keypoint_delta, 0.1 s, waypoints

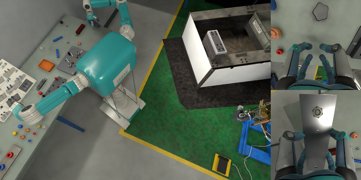R -418 1158 1203, 1 100 -1, -99 1 -11, 53, tips 0 -35 123, 34 0 122, 0 32 122, -31 0 122. L -812 1240 315, 0 100 1, -49 -1 87, 30, tips 0 21 123, 21 0 123, 0 -22 123, -22 0 123. Base. Camera 1298, -1 92 40, 100 1 0

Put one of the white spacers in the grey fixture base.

R500500500484500499513499502t500505499i494498499m503497500r502497500 L501500499498501504502501496t500501500i501500499m500500499r498500499 B500500500
